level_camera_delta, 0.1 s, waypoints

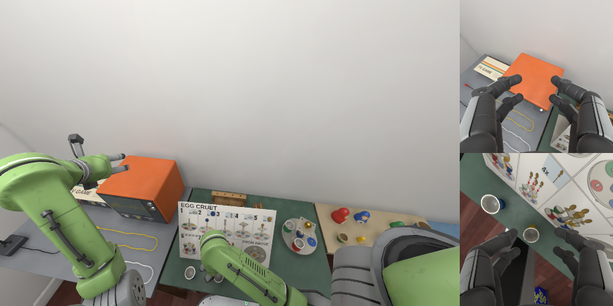R -47 745 135, -2 100 3, 80 0 60, 58, tips 18 -37 147, 18 37 147, -18 37 147, -18 -37 147. L -388 373 337, -23 64 73, 95 0 30, 46, tips 18 31 146, 18 -32 146, -18 -31 147, -18 31 146. Base. Camera 1675, 0 69 72, 100 0 0

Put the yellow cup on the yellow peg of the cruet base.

R494518493497500499501t500500500i500500500m500500500r500500500 L500500499500501500499i500499500m500500500r500500500 B500500500
